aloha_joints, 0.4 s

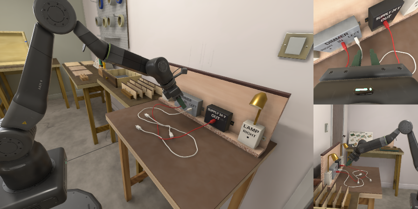R joints -1 36 76 -17 34 27, 721 -87 110, 55 -15 -82, -26 -96 0, 25. Torso joints 306. Base. Camera 296 -590 425, 44 78 -44, 88 -48 3
[-0.018, 0.636, 1.331, -0.296, 0.601, 0.479, 0.23, 0.306, 0.000, 0.000, 0.000]

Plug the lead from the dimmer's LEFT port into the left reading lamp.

[-0.047, 0.610, 1.413, -0.564, 0.684, 0.985, 0.23, 0.306, 0.000, 0.000, 0.000]
